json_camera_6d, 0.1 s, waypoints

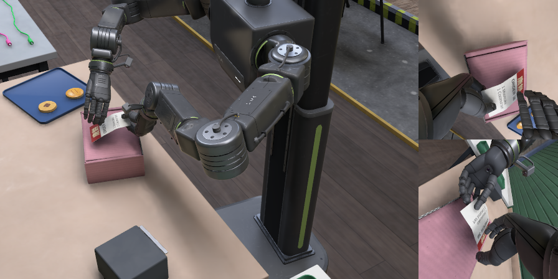R -300 -63 1465, -32 80 50, 24 58 -78, 37, tips 13 15 105, 18 65 106, 3 65 105, -10 65 103, -23 66 92. L -224 -54 1452, -68 -24 69, -17 -87 -46, 0, tips 13 -33 104, 18 -42 105, 3 -42 105, -11 -38 102, -23 -40 92. Base. Camera 986, 0 -78 -62
{"right": {"position": [-0.300, -0.063, 1.465], "rotation": [0.916, 0.130, 0.380, 0.239, 0.584, -0.776], "gripper": 0.037, "thumb": [0.013, 0.015, 0.105], "index": [0.018, 0.065, 0.106], "middle": [0.003, 0.065, 0.105], "ring": [-0.010, 0.065, 0.103], "little": [-0.023, 0.066, 0.092]}, "left": {"position": [-0.224, -0.054, 1.452], "rotation": [-0.710, 0.432, -0.555, -0.167, -0.870, -0.464], "gripper": 0.000, "thumb": [0.013, -0.033, 0.104], "index": [0.018, -0.042, 0.105], "middle": [0.003, -0.042, 0.105], "ring": [-0.011, -0.038, 0.102], "little": [-0.023, -0.040, 0.092]}, "base": [0.000, 0.000, 0.000]}

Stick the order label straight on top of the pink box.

{"right": {"position": [-0.308, -0.055, 1.457], "rotation": [0.911, 0.126, 0.393, 0.253, 0.582, -0.773], "gripper": 0.037, "thumb": [0.014, 0.015, 0.105], "index": [0.018, 0.064, 0.106], "middle": [0.003, 0.065, 0.105], "ring": [-0.010, 0.065, 0.102], "little": [-0.023, 0.066, 0.092]}, "left": {"position": [-0.227, -0.062, 1.468], "rotation": [-0.712, 0.432, -0.553, -0.162, -0.868, -0.469], "gripper": 0.001, "thumb": [0.013, -0.040, 0.102], "index": [0.017, -0.037, 0.104], "middle": [0.003, -0.039, 0.104], "ring": [-0.011, -0.038, 0.102], "little": [-0.023, -0.040, 0.092]}, "base": [0.000, 0.000, 0.000]}
